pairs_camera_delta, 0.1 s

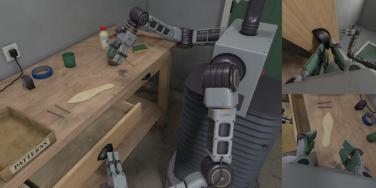R -135 -186 1129, -55 81 22, -48 -52 71, 80. L -128 278 995, -24 -83 50, 42 -56 -72, 16. Camera 845, 0 -80 -59

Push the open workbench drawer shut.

R: position x=+0 y=+1 z=+0 rotation rx=-0.1 ry=+0.0 rz=+0.0 grip=+1 | L: position x=-52 y=-21 z=+20 rotation rx=-0.4 ry=+0.1 rz=-0.8 grip=-4
